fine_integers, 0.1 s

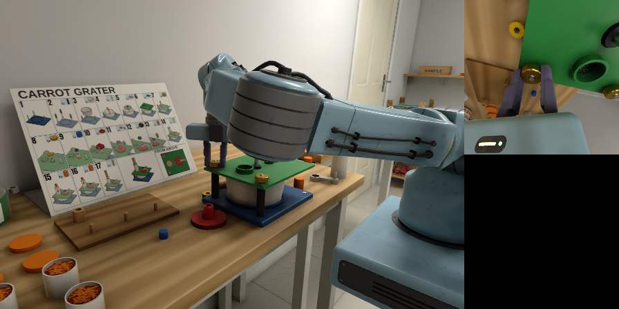R 483 183 106, 1 0 -100, -87 -50 0, 25. Camera -3 691 328, 64 -72 -28, -75 -67 2
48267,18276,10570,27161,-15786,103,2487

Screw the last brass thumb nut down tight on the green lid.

48216,18414,10771,27303,-15714,111,1726
